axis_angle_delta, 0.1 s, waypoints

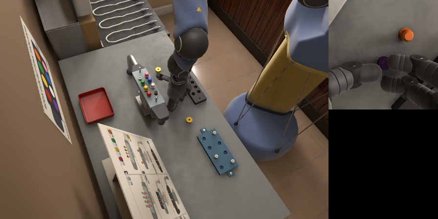R 498 -600 9, -17 3 -99, -98 14 17, 2, tips 0 -14 159, 15 14 161, -15 7 158. Base. Camera 992 -527 769, -49 -12 -86, -34 94 6

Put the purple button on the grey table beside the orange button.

position: -0.1 0.0 -0.1; gripper: 0.7; thumb: 0.0 -0.3 0.0; index: 0.0 0.3 0.0; middle: 0.0 0.3 0.0
base: 0.0 0.0 0.0
